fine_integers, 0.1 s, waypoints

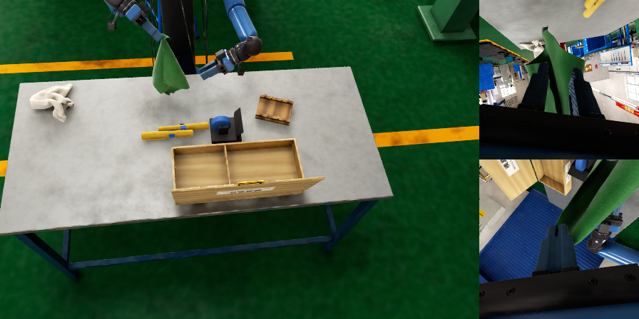R 467 -104 1261, 51 64 -57, -74 0 -67, 2. L 460 55 1040, 16 -89 -42, 94 0 35, 30. Base. Camera 1534 -88 2312, -46 15 -88, 18 98 8
46680,-10411,126094,-17395,13037,-324,187,46016,5493,104018,16137,12931,-6343,2967,0,0,0

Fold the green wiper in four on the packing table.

47326,-10722,126123,-17570,13892,-1361,0,46553,5474,104064,16136,12934,-6344,2967,-1,-53,-7
